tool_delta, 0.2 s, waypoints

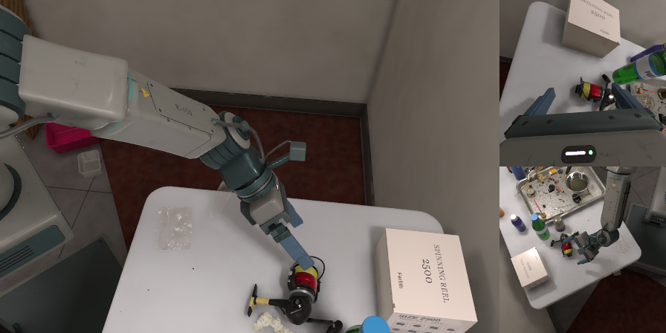R 87 637 362, 58 75 -33, 3 -43 -90, 110. Camera 731, 0 77 63, 100 0 0

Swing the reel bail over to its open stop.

R502500515500500500461
